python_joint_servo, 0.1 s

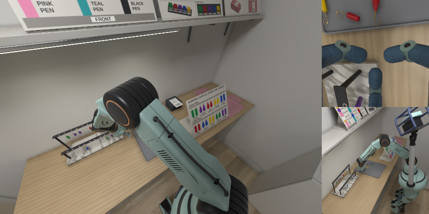R joints -27 40 94 -42 46 -83, 520 149 95, 22 -38 -90, -73 55 -41, 24, tips 0 -20 132, 17 10 133, -17 10 132. Torso joints 284. Base. Camera 42 167 739, 61 -38 -70, -53 -85 0
arm.servo_j([-0.466, 0.691, 1.645, -0.738, 0.810, -1.441])
arm.gripper.move(0.024)
arm.move_thumb(0.000, -0.020, 0.132)
arm.move_index(0.017, 0.010, 0.133)
arm.move_middle(-0.017, 0.010, 0.132)
torso.move(0.284)
base.move(0.000, 0.000, 0.000)

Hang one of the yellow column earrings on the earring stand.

arm.servo_j([-0.348, 0.680, 1.624, -0.517, 0.795, -1.406])
